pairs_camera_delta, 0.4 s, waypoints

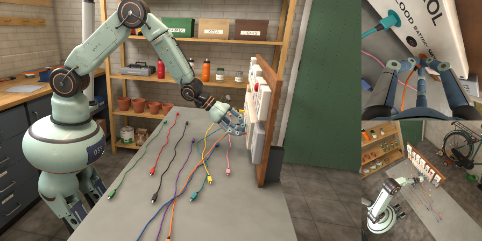R 238 38 956, 77 64 0, 4 -6 -100, 4, tips 0 -13 146, 3 2 144, -12 6 146. Base. Camera 477, 3 -93 -36

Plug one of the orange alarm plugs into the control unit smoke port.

position x=-9 y=+5 z=+3 rotation rx=-3.2 ry=+2.7 rz=-11.6 grip=+6 thumb thumb_x=+0 thumb_y=-4 thumb_z=+0 index index_x=+4 index_y=+2 index_z=+0 middle middle_x=-4 middle_y=+2 middle_z=+0 | base forward=+0 left=+0 turn_left=+0.0
